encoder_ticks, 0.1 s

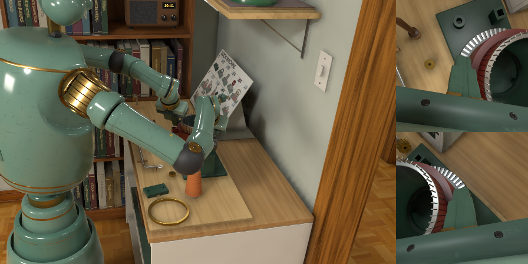R joints 58 49 -56 106 74 -68 -146, 582 -191 136, 53 37 -76, 56 -83 -2, 0. L joints 85 -8 -90 80 101 -135 -11, 494 -57 140, 39 30 -87, 57 -82 -3, 0. Torso joints 285. Base. Camera -321 -1240 882, 54 69 -48, 80 -59 6
2710,2605,1407,3251,2895,1278,391,0,3017,1951,1020,2953,3200,515,1924,0,285,0,0,2048

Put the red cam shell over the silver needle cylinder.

2738,2620,1411,3265,2922,1240,421,0,3049,1967,1025,3001,3230,496,1928,0,285,0,0,2048
